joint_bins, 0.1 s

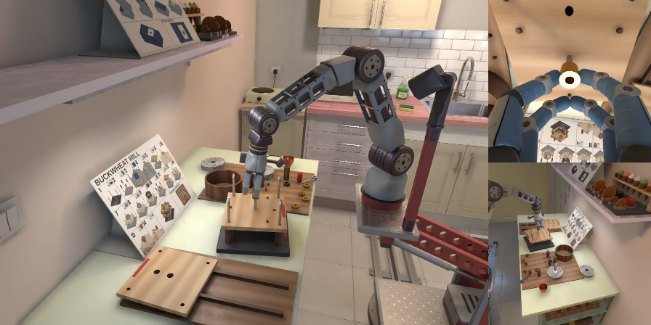R joints -38 26 94 -4 54 -62, 771 355 173, 13 2 -99, -21 98 0, 18, tips 18 -16 146, 18 17 146, -18 7 143, -18 -7 143. Torso joints 388. Base. Camera 554 1312 746, 22 -88 -43, -97 -25 1

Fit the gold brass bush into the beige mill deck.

128 128 128 128 127 128 6 128 128 128 128 128 128 128 128 128 128 128 128 128 128 128 128
